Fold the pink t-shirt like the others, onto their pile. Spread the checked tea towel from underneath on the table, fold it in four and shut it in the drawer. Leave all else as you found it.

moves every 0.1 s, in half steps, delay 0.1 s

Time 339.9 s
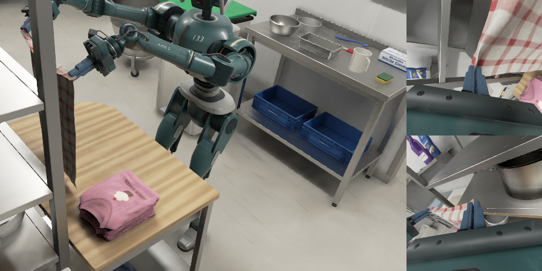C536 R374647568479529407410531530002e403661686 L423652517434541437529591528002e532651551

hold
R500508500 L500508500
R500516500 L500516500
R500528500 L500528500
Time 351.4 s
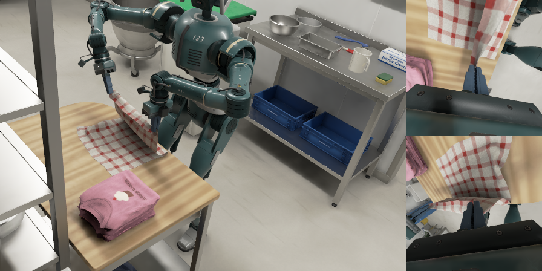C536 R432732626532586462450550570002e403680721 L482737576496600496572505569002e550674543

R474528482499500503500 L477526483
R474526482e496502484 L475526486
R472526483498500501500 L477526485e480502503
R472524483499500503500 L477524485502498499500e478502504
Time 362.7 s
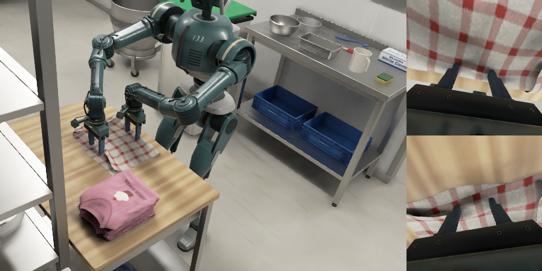C536 R427774585500600500431500572061e420693656 L458772615499600500431500572061e512700564

hold
L502506499499500498500
hold
hold
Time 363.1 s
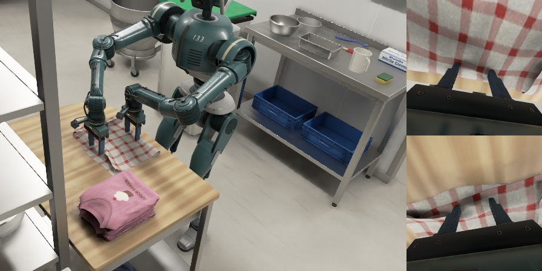C536 R427774585500600500431500572061e420693655 L458772615499600500431500572061e512700564

R500504500500500500494 L502504499499500498494
hold
hold
hold
R501504502500500500494 L499504498500500500494
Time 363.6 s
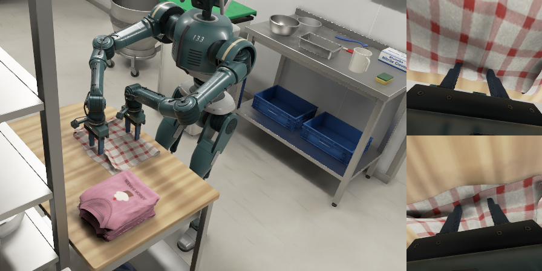C536 R427774585500600500431500572055e420693655 L458772615500600500431500572055e511700565

Re499494498
hold
hold
hold
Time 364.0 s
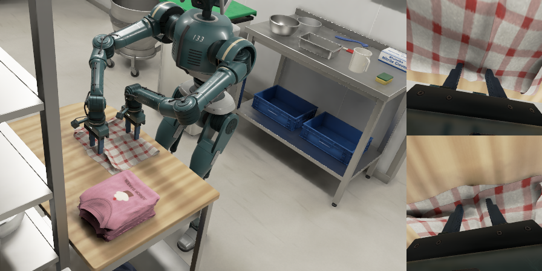C536 R427774585499600500431500572049e420692655 L458772615500600500431500572049e512700565

R500506500499500498493 L500504500500500500493
hold
hold
R501506502502500499500
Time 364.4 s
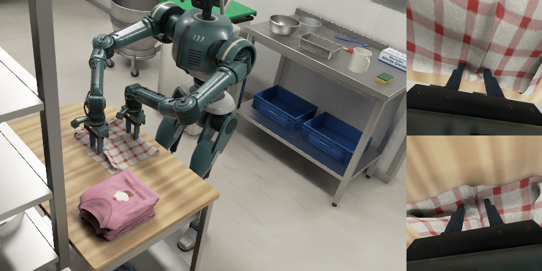C536 R427774585500600499431500572043e419692655 L458772615500600500431500572043e511700565

R501506502502500499494 L500504500500500500494
hold
hold
hold
R500506500500500500493 L502504499502500499493
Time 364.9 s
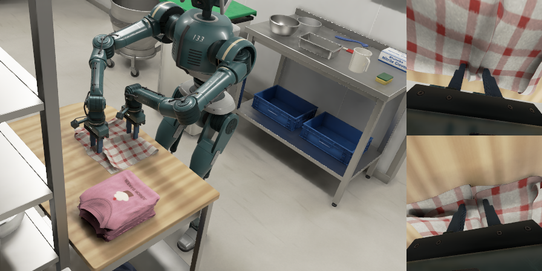C536 R427774585500600500431500572037e420692655 L458772615500600500431500572037e511700565

hold
hold
hold
R500506500500500500494 L500504500500500500494
hold
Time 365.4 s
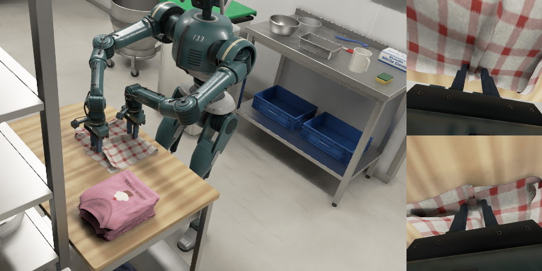C536 R427774585500600500431500572026e420692655 L458772615500600500431500572026e512700564

hold
hold
R501506502500500500493 L500506500499500498493
hold
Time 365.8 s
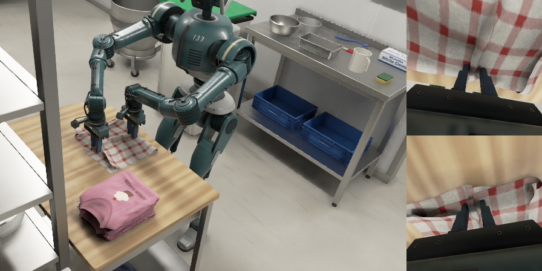C536 R427774585499600500431500572018e420692655 L458772615500600500431500572019e511700565

hold
hold
R501506502501500497493 L502506499500500500493
hold
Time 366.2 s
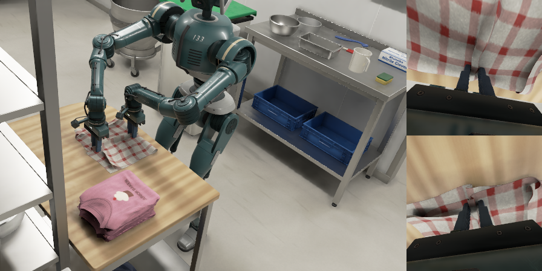C536 R427774585500600500431500572013e419692655 L458772615500600500430500572013e511700565

hold
hold
R500506500500500500495 L502506499502500499495
hold
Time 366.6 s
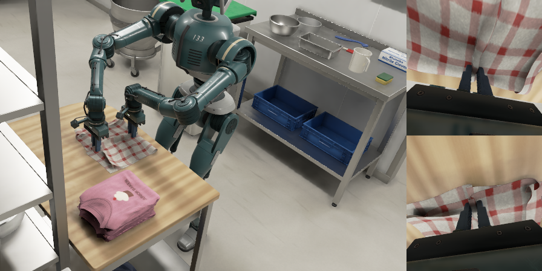C536 R427774585500600500431500572012e419692655 L458772615500600500430500572007e512700564

hold
hold
R502506499500500500494
hold
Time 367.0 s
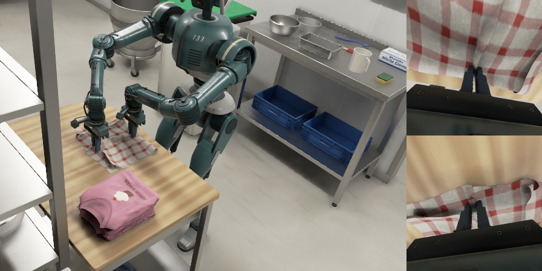C536 R427773585500600500431500573011e420692655 L458772615500600500430500572007e512700564

hold
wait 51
R500506500499498496500
R500506500495498493500
R501506502492500490500
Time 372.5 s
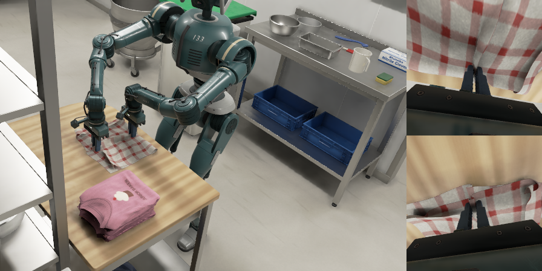C536 R427773585501600499431502572011e419692656 L458772615500600500430500572007e512700564

R501506502489500489500
R500504500488500490500
R500504500488500490500
R500504500490500491500
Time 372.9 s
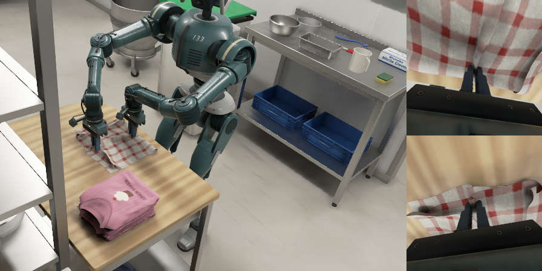C536 R427773585508599491431512571011e416693661 L458772615500600500430500572007e512700564

R500504500493500492500
hold
hold
hold
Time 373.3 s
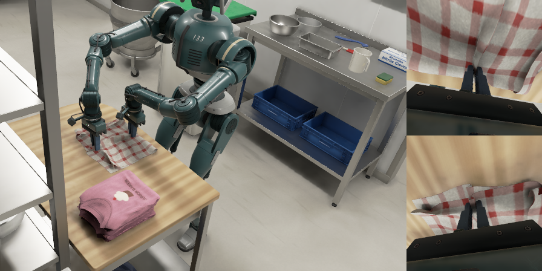C536 R427773585511599488432517571011e415694663 L458772615500600500430500572007e512700564

R500506500499500498510
R502506499499500498507
R502506499
R502506499502500499505
R504506499
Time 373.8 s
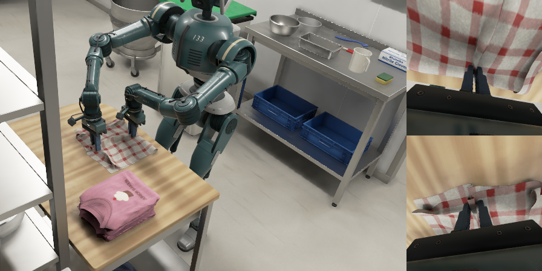C536 R427773585512598487432517571018e415694663 L458772615500600500430500572007e512700564

R505506496500500500506
hold
R502506499
hold
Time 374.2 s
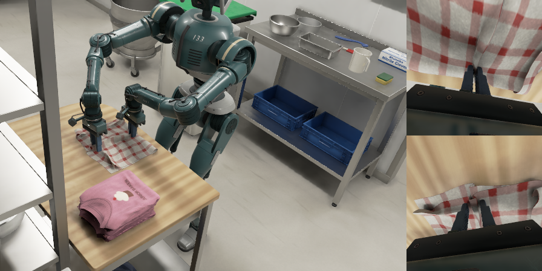C536 R428773584511599487432517571025e415694662 L458772615500600500430500572007e512700564

hold
R502506499503500501500
R502508499505500502500
R502508499506500504500
R500508500507500506500
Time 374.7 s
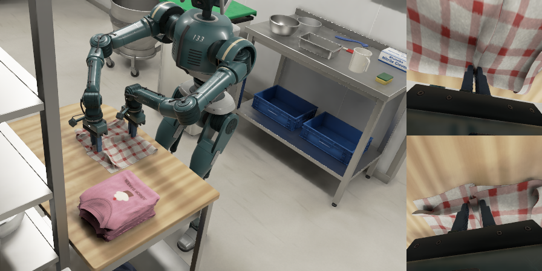C536 R428773584509599490431513571025e416694660 L458772615500600500430500572007e512700564

R500508500509500507500
R502508499509500507500
R502508499509500507500
R501508502507500508500
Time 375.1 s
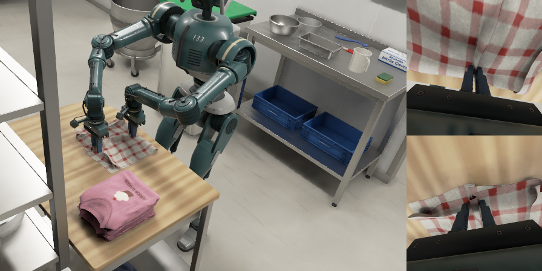C536 R428773584503600496431505572025e419693656 L458772615500600500430500572007e512700564

R501508502507500506500
R501506502506500504500
hold
R500506500
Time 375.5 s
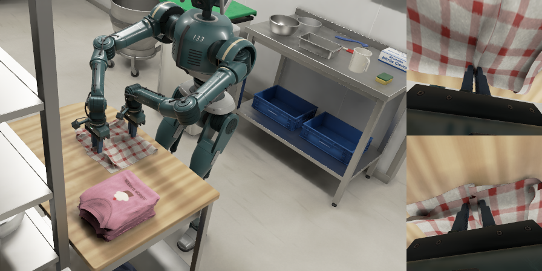C536 R428774584499600500431500572025e421693654 L458772615500600500430500572007e512700564

hold
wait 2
R501506502500500500494
hold
hold
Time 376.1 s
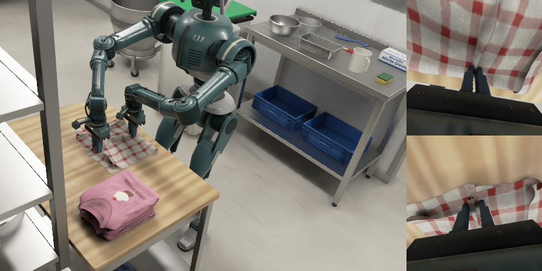C536 R428774584499600500431500572019e421693654 L458772615500600500430500572007e512700564

hold
R500506500499500498495
hold
hold
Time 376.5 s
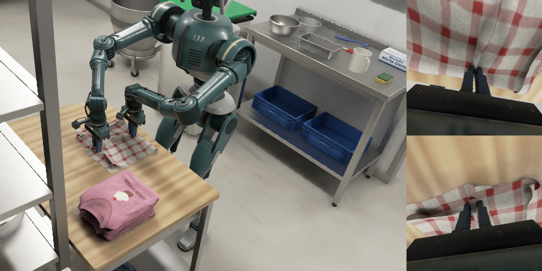C536 R428774584500600500431500572015e420693655 L458772615500600500430500572007e512700564

hold
R502506499500500500495
hold
R502506499500500500497
hold
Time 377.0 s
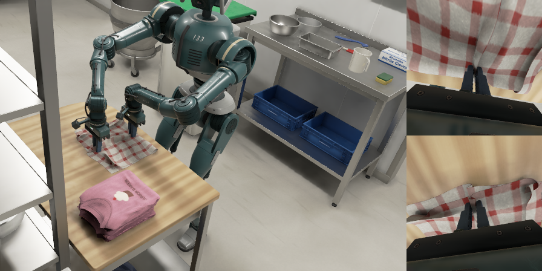C536 R428774584499600500431500572007e421693654 L458772615500600500430500572007e512700564

R500506500501500497497
hold
R500506500500500500504
R500506500500500500495
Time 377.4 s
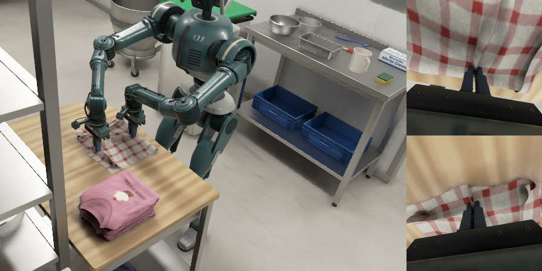C536 R428774584500600500431500572003e421693654 L458772615500600500430500572007e512700564

hold
hold
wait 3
L501504502
R501498502 L501498502
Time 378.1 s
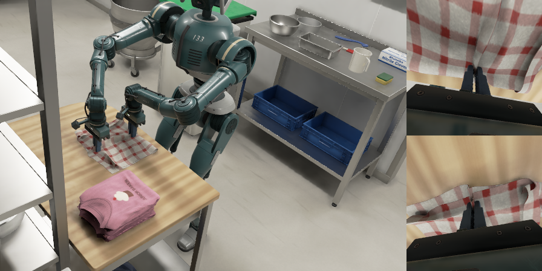C536 R428774584500600500431500572003e421693654 L458772615500600500430500572007e512700564

R501490502 L501490502
R500478500 L500476500500502500495
R502466499e492476501 L499466498
R500462500e491472499 L500464500
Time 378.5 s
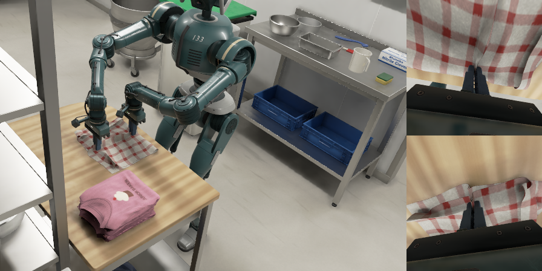C536 R428769584500600500431500572003e419690655 L458768615500600500431500573003e512698564

R500464500 L500464500
R500464500 L500464500
R500464500 L500466500
R500464500 L500464500
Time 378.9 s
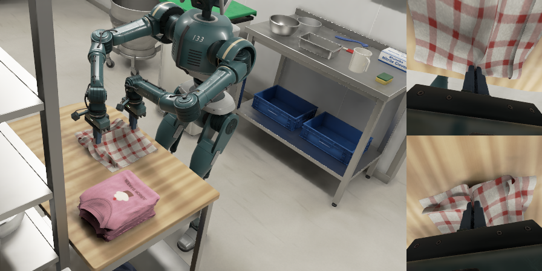C536 R428761584500600500431500572003e418686656 L458760615500600500431500572003e511695562

R500466500 L500464500
R500464500 L500466500e496476495
R500464500 L500464500
R501464502 L500464500
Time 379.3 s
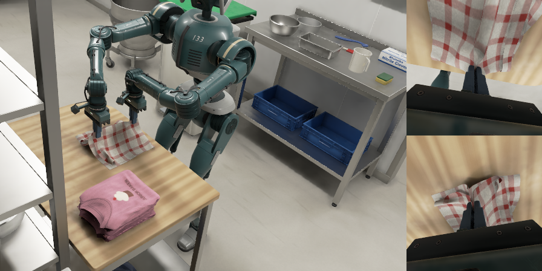C536 R428754584500600500431500572003e416682656 L458753615500600500431500572003e511690561

R501464502 L500464500
R500466500 L500466500
R500464500 L500464500
R500464500 L500466500
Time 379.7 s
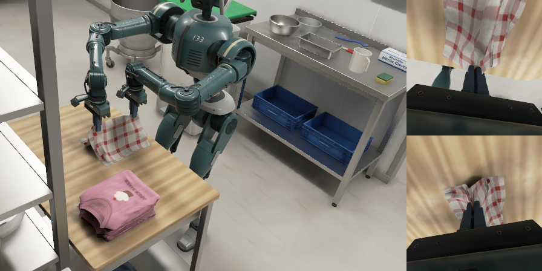C536 R428746584500600500431500572003e415678657 L458745615500600500431500572003e511687560

R500464500e498476501 L500464500
R500464500 L500464500
R500466500 L500466500
R500472500 L500472500
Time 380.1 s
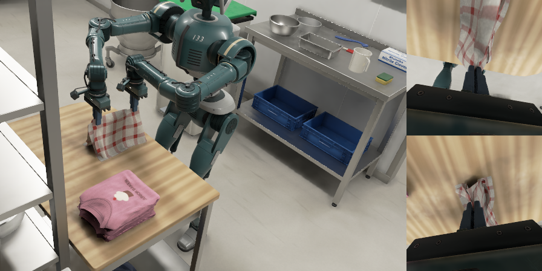C536 R428739584500600500431500572003e415674658 L458738615500600500431500572003e510683560

R500480500 L500480500
R500490500 L499490498
R500496500
L500500500
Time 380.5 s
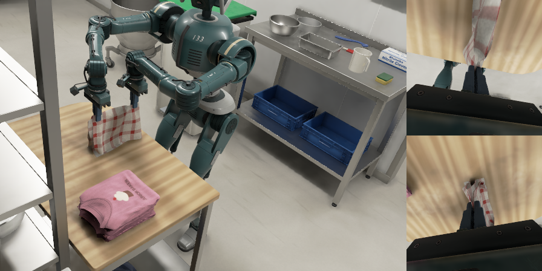C536 R428736584500600500431500572003e415673658 L458735615500600500431500572003e510682560

hold
hold
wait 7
R500490500500502500500 L501490497
R498478501500504500500 L503478497500504500500
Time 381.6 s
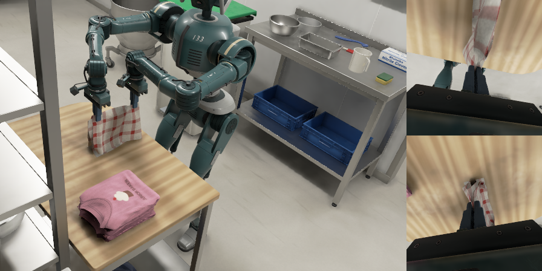C536 R428736584500600500431500572003e415672658 L458735615500600500431500572003e510681560

R494464502500508500500 L504466494500508500500
R495458504500512500500 L507458489500512500500
R493460505500516500500 L508458482500516500500
R493464503500522500500 L511464477500522500500
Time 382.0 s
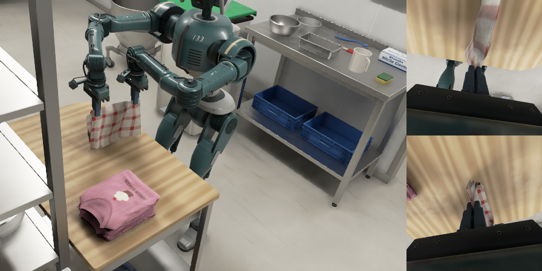C536 R427729585500600500436500577003e414669659 L459727613500600500436500577003e512677558

R492474501500526500500e501478502 L513476472500526500500
R491488499500528500500 L513488465500528500500
R491494499500530500500 L511494462500530500500
R492496501500530500500 L510494460500530500500
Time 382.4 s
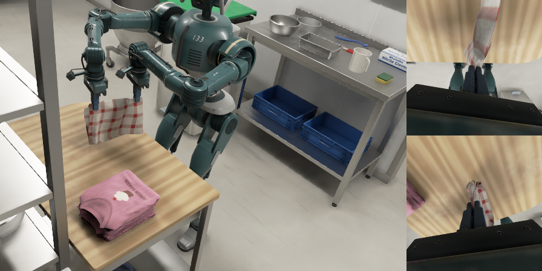C536 R425724585500600500452500588003e414666659 L462723606500600500452500588003e517676554

R492496501500530500500 L510496458500528500500e530488482
R494496500500530500500 L510496458500528500500e532488482
R495496498500528500500e500502500 L509498456500530500500e529498485
R495498498500528500500 L507498457500530500500
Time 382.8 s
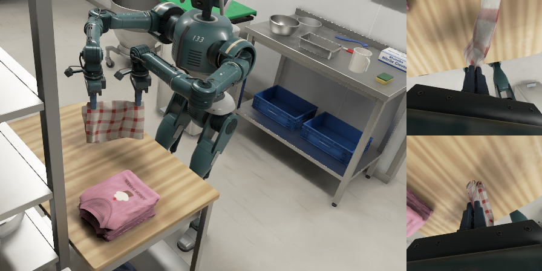C536 R424723585500600500474500597003e414666659 L464722596500600500474500597003e524675551

R496500500500530500500 L507498457500530500500
R496502501500530500500e501494497 L505500457498530501500
R496498500499530498500 L503500456498530501500
R497498499499530498500 L503500456500530500500
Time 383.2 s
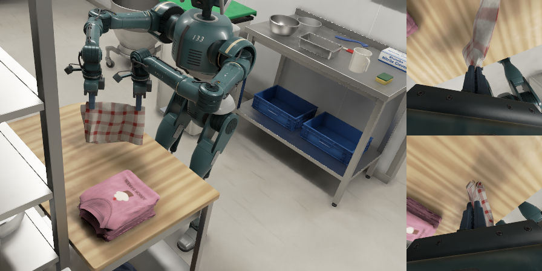C536 R423723584500600500493500600003e414665659 L465722588500600500493500600003e530675548

R500498500500528500500 L501500457500528500500
R502500499500528500500 L499500458498528501500
R504500499498530501500 L498500456496528501500
R506500498496530501500 L496500456496530501500
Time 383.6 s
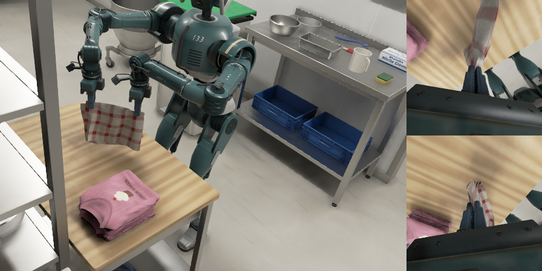C536 R423723584500600500514500599003e414665659 L465722579500600499514501599003e534675547

R506500498497528503500 L495500457497530503500
R505500496497528503500 L492500456497530503500
R507500495496530501500e502490499 L491500454495528504500
R509498495494530502500 L491500454495528504500
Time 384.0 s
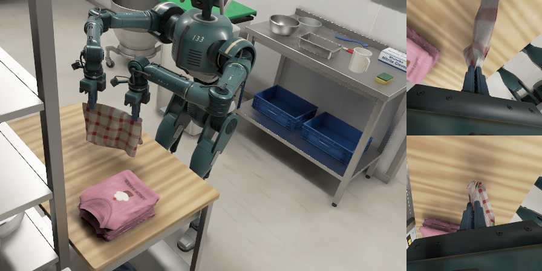C536 R424723584497600497535503594003e414665660 L464722570498600497535503594003e536675546

R509498495495528504500 L489498453495528504500
R508500493495528504500 L488500451495530504500e506488498
R509502490494528502500 L486500452493530505500e507488497
R508502488493528503500 L486502452491528505500e507496497
